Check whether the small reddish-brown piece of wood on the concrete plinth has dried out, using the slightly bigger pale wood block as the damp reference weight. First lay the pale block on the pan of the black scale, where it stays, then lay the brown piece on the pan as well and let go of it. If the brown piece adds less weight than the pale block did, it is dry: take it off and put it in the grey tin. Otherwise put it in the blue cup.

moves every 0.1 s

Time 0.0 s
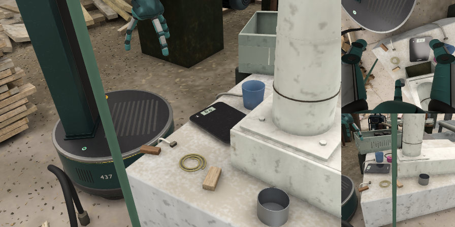C533 R475598500500600500600500498148t500416653i573542653m427542653e441521536

hold
R502500495500497500500t500506500i495497500m505497500
R506500487500492500500t500512500i490494500m510494500
R510500479500485500500t500511500i490494500m510494500
R512500474500479500500t500509500i491495500m509495500
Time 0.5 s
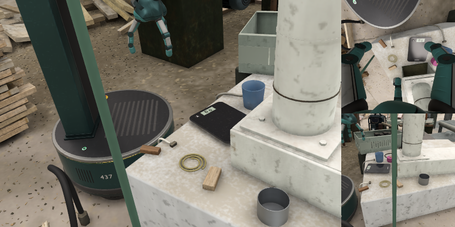C533 R477598493500600500599500513128t500428653i562536653m438536653e443521534

R514500470500474500500t500506500i491495500m509495500
R515500468500469500500t500505500i491495500m509495500
R515499467499466500500t500505500i491495500m509495500
R514499468499466500500t500507500i491495500m509495500
R514500469499466500500t500508500i491495500m509495500
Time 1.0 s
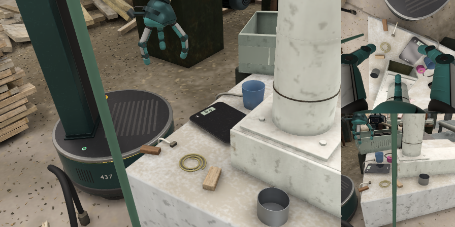C533 R485598477500600501576500565101t500437653i549529653m451529653e450519528

R514500470499465500500t500508500i491495500m509495500
R515500470500465499500t500508500i496498500m504498500
R514500469500465499500t500508500i496498500m504498500
R514500468499466500500t500508500
R515499468499467500500t500502500i492495499m508495499
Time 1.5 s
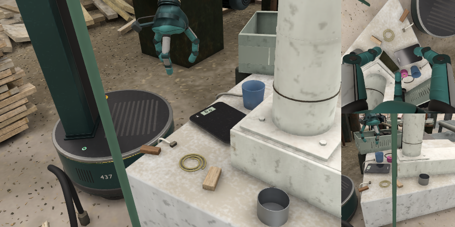C533 R492598460499600500523500597082t500450653i542524653m458524653e453517522

R514500469499471499500t500514497i478487494m522487494
R512500472499476499500t500504499i496498499m504498499
R510500477500482500500t500501500i507504501m493504501
R508499483500488500500t500495501
R505499490500494499500
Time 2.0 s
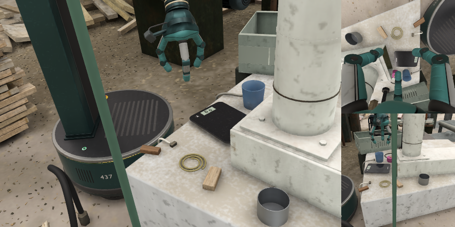C533 R498598448500600500488499599076t500453652i540523652m460523652e458512512

R502500497
R500500500499499500500
R500500500
R500500500500500500500
hold
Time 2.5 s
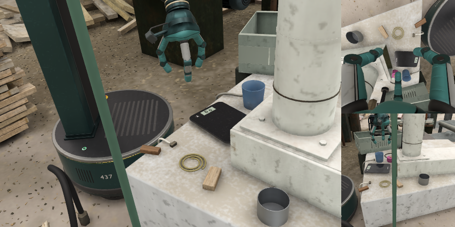C533 R498598448500600500487500599079t500452652i542524652m458524652e458512511

hold
hold
Re499504502
R500499500e498508503
Re496512505
Re496514505
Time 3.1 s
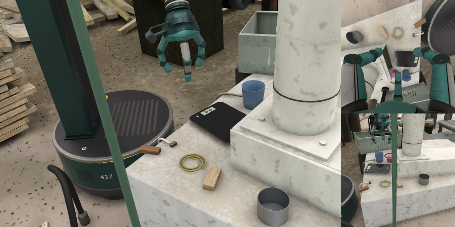C533 R498598447500600500487500599079t500452652i542524652m458524652e457514512

Re496517505
Re496519505
Re496522505
Re496523505
Re497523504
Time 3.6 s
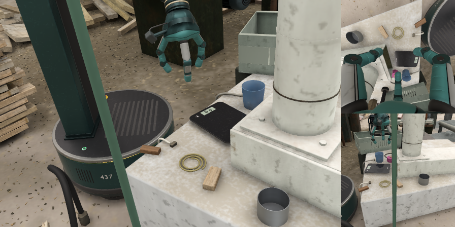C533 R498598448500600500487500599079t500452652i542524652m458524652e455525515

R500499500e497523503
Re498523503
Re499523502
Re499522501
Re500522500
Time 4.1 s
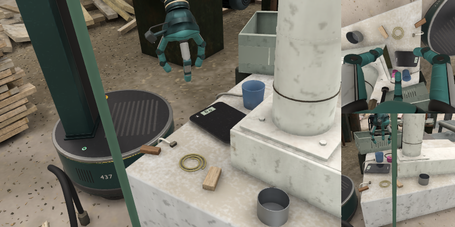C533 R498598448500600500487500599079t500452652i542524652m458524652e454537516

R500500500e500522500
Re501521499
Re501518499
Re501515499
Re501512499
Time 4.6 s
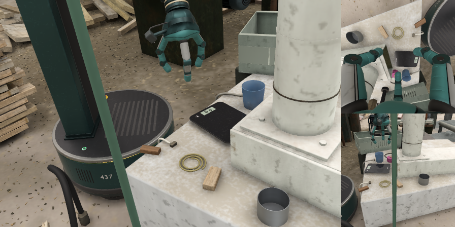C533 R498598448500600500487500599079t500452652i542524652m458524652e454547516

R500501500e501510499
Re501508499
R500501500
hold
hold
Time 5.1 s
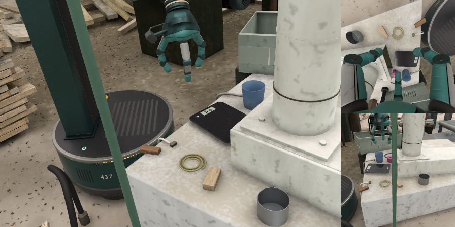C533 R498598448500600500487500599079t500452652i542524652m458524652e454551515

hold
R503499493
R507497485
R511495476
R514495470
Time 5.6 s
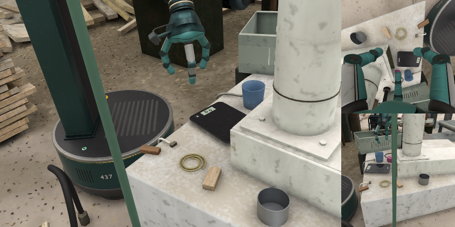C533 R502597440500600500487500599079t500452652i542524652m458524652e458548511

R517493464
R517493462
R516493465
R513494472
R509496481
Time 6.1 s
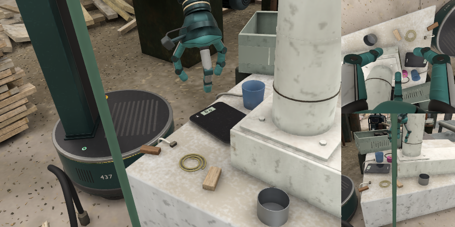C533 R510593423500600501487499599079t500452652i542524652m458524652e468534495

R505497488
R502498494
R501499498
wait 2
R500501500
R500504500e500505500
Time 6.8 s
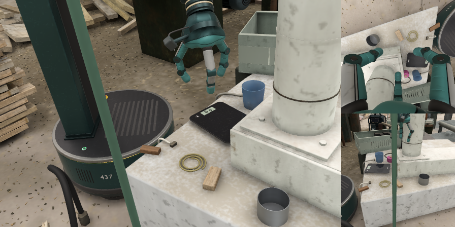C533 R511593421500600500487500599079t500452652i542524652m458524652e469531492

R500508500e500510500
R500513500e500515500
R500517500e500517500
R500520500e500519500
R500524500e501520500
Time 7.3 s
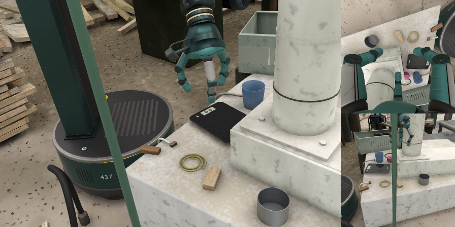C533 R511600421500600500487500599079t500452652i542524652m458524652e469538492

R500526500e501521500
R500523500e501521500
R500520500e500521500
R500520500e500521500
R500521501e500521500
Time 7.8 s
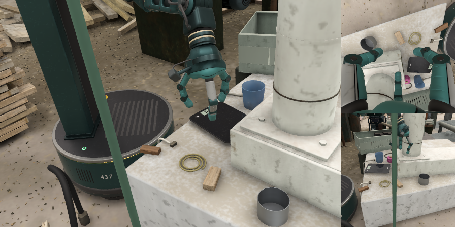C533 R511613421500600500487500599079t500452652i542524652m458524652e469549491

R500520500e500521500
R500521500e500521500
R500522500e501521500
R500521500e501521500
R500520500e500521500
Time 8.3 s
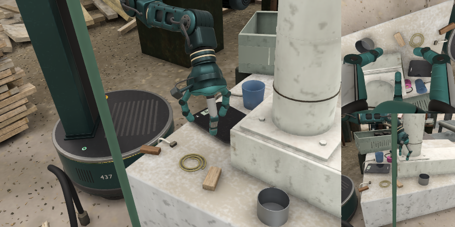C533 R511624421500600500487500599079t500452652i542524652m458524652e469560491

R500519500e500521500
R500521500e500521500
R500521500e500521500
R500521500e500521500
R500521500e500521500
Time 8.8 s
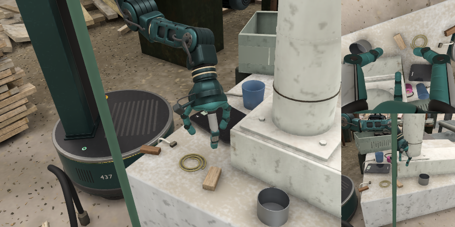C533 R511635421500600500487500599079t500452652i542524652m458524652e469571491

R500521501e500521500
R500519500e500520500
R500520500e501520500
R500521500e501520500
R500520500e500520500
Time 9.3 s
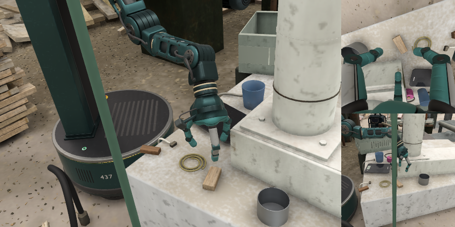C533 R511646421500600500487500599079t500452652i542524652m458524652e469582491

R500519500e500521500
R500520500e500521500
R500521500e500521500
R500521500e500521500
R500521500e500521500
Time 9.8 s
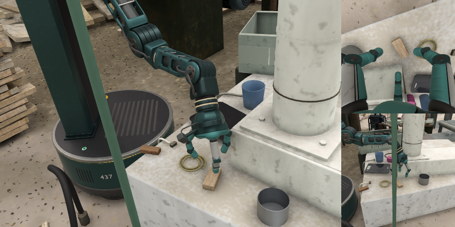C533 R511655421500600500487500599079t500452652i542524652m458524652e469593491

R500520500e500521500
R500518500e500521500
R500515500e500521501
R500511501e500517501
R500506500e500509500
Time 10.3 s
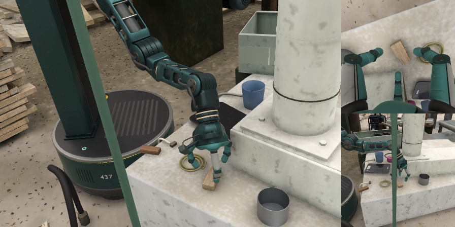C533 R511665421500600500487500599079t500452652i542524652m458524652e469604492

hold
R500500500
hold
hold
hold
R502508502
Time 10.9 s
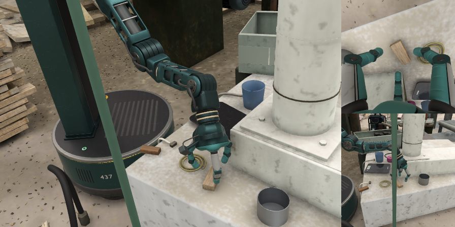C533 R511666421500600500487500599079t500452652i542524652m458524652e469604492

R504516504500501500500
R504523504
R502524502
R500521501
R500515500
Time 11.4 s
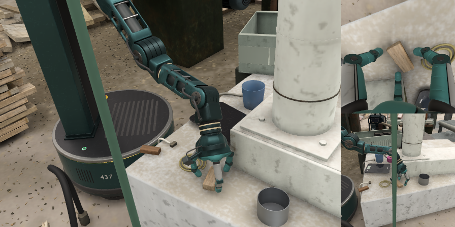C533 R512677422500600500488500599079t500452652i542524652m458524652e471602491

R500507499
hold
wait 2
Rt500503500i498499500m502499500
Rt500508500i493496500m507496500
Rt500512500i490494500m510494500
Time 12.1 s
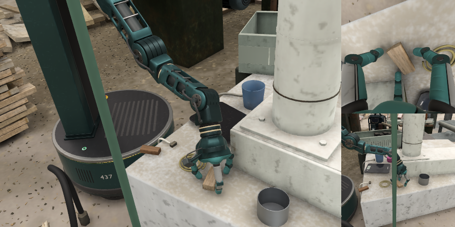C533 R512678422500600500488500599077t500454652i541524653m459524653e472601490

Rt500512500i490494500m510494500
Rt500512500i489494500m511494500
Rt500502499i497498499m503498499
Rt500506498i491495497m509495497
Rt500511496i484491494m514492494
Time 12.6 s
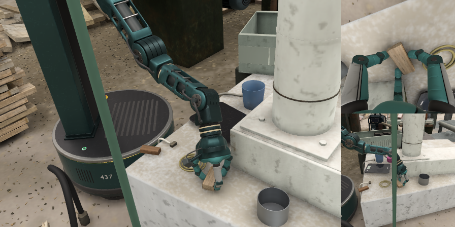C533 R512678422500600500488500599050t500468652i530517653m471517652e472601490

Rt500515495i480489492m518489492
Rm515491494
R500500500t500509497
hold
hold
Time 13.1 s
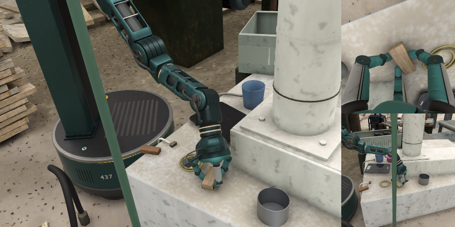C533 R512678422500600500488500599038t500476650i531518652m480512649e472601490

R499492500500501501500
R497484500501502501500
R490478505503503501500
R482476514505504502500
R475481528507506503500
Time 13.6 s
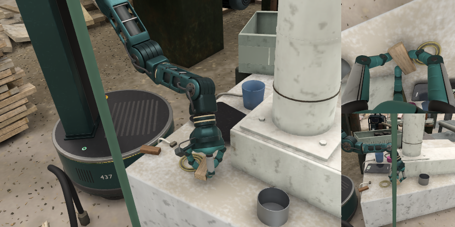C533 R507668426498600505493495600038t500476650i531518652m480512649e468606493

R473488540508508505500
R479494551507509508500
R490496557504510510500
R506495558497509511500
R521494556492506510500
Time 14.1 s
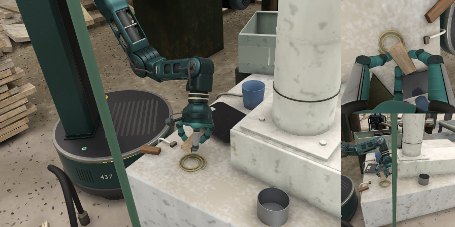C533 R501665453485599509510493599038t500476650i531518652m480512649e464618509

R534493550490501506500
R542493545491495501500
R546495540494489497500
R548498537498484495500
R548501535501480493500
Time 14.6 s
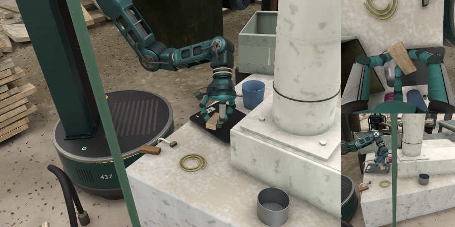C533 R521662473486599495497504600038t500476650i531518652m480512649e471619522

R547504533503479492500
R540510529504482492500
R532515523504485494500
R521519516504489495500
R511519509503494497500
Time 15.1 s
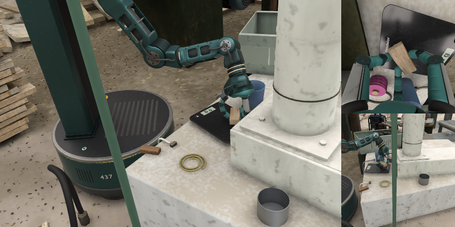C533 R541668487498600499467501595038t500476650i531518652m480512649e474618527

R504516505501497498500
R502511502
R500506501
hold
hold
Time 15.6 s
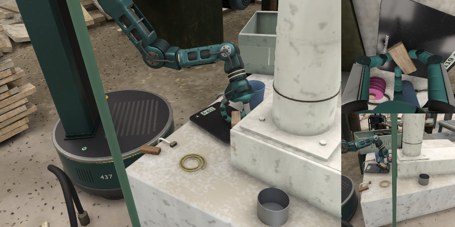C533 R542673488500600500465500594038t500476650i531518652m480512649e474619527

Rt500504498i481489493m507496497
Rt500494501i491495497m497501501
Rt500484503i503502500m486508503
Rt500481503i507504500m483510503
Rt500483501i509505500m483510502
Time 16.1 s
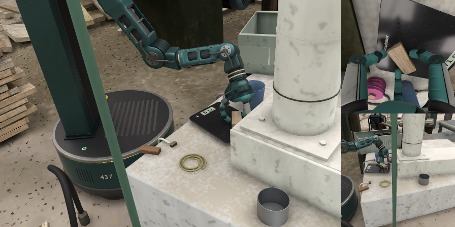C533 R542673488500600500465500594062t500460653i534520652m467519652e474619527

Rt500492500i506504500m491505501
Rt500498500m497502500
Rt500501500
R500495500
R500486500t500501500
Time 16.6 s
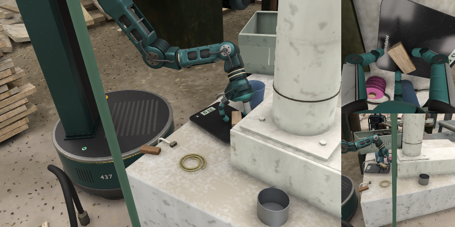C533 R542672488500600499465500594073t500455652i539522652m462522652e474619527

R500478500501504497500
R498473499504512492500
R492474497508520486500
R484477495511528480500
R477484494512533477500
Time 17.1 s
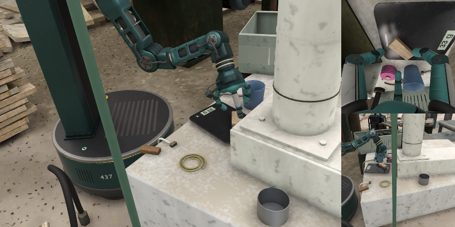C533 R538659487525597507497493600072t500456652i539522652m462522652e468622526

R473492493513535476500
R473498492513536475500
R474501493512536475500
R475502494512536476500
R476503494512537476500
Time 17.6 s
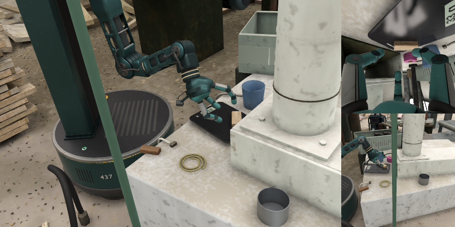C533 R526658483567574496548461579072t500456652i539522652m462522652e446629533

R477503494512537476500
R478503495512537476500
R479503496512537476500
R479502496512537476500
R480502496512537476500i499500500
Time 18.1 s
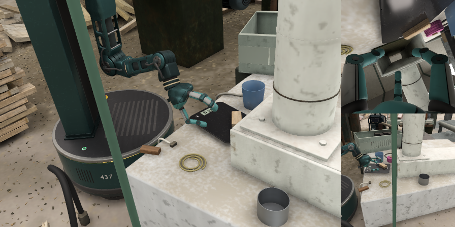C533 R514658480579546459559424528072t500456652i539522652m462522652e428631545

R481502496512538476500
R481502495512538477500
R481501495513538477500
R482501495513538477500
R483501495512538476500
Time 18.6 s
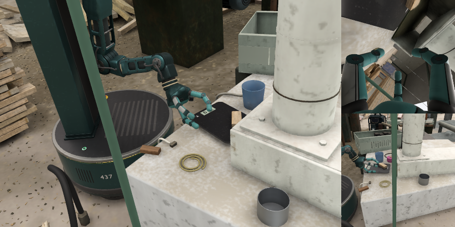C533 R504659476552531420523405478072t500456652i538522652m462522652e420630549

R483501495512537477500
R482501495513537477500
R482500494513538477500
R482500493513538477500
R482500493513538477500
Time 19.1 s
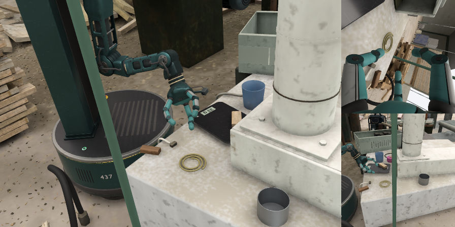C533 R494659473506539408462416462072t500456652i538522652m462522652e423630546

R482500493513538477500
R481500493514537477500
R481499493514537477500
R480499492514537476500
R479499491514537477500
